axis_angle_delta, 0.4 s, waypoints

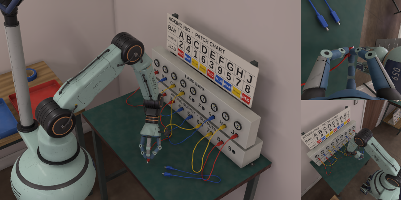R 339 -98 823, -44 -47 -76, -89 32 32, 5, tips 0 -14 145, 5 2 144, -10 8 146. Base. Camera -317 -1074 2090, 44 64 -63, 82 -57 0

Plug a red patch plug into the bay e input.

position: 1.3 0.7 2.7; rotation: -0.18 0.08 0.98 23.6; gripper: 0.0; thumb: -0.1 1.1 -0.6; index: -0.4 -0.2 -0.2; middle: 1.2 -1.4 -0.9
